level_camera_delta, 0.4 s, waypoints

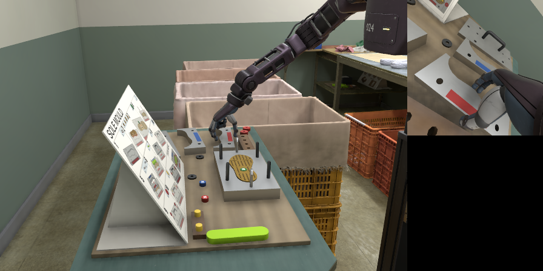R 67 445 1237, 14 99 0, -99 14 0, 54, tips 12 6 104, 20 73 105, 5 73 105, -9 34 55, -18 33 50. Base. Camera 483, -1 34 94, 100 2 0

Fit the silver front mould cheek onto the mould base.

R501508499500500500498t501503500i500497500m500498500r500499501l501500499
